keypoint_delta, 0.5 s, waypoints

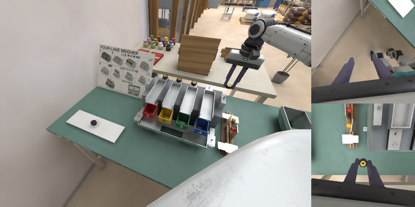R 388 385 504, 0 100 1, -87 -1 50, 28. L -412 268 -11, 0 100 0, 89 0 46, 61. Base. Head -27 46. Camera 1360, 0 72 69, 100 0 0

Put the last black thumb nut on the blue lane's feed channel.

R401455482499501530499501468 L500500500 B500500500
